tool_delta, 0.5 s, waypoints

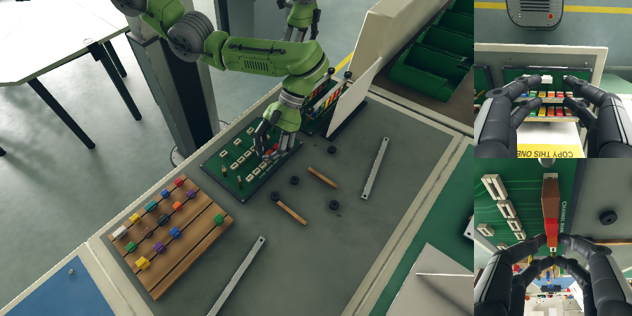R 41 569 403, -37 85 -38, 72 0 -69, 12, tips 19 -14 146, 18 14 146, -18 8 144, -18 -6 143. L 163 479 739, 0 100 0, 69 0 72, 32, tips 18 24 147, 18 -24 147, -18 -24 147, -18 24 147. Base. Camera 1492, -6 82 57, 100 7 0

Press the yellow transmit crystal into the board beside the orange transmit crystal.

R474499481500500500514t500494500i500507500m500511502r500487502 L500500500500500500499t500501500i500500499m500500499r500500499 B500500500
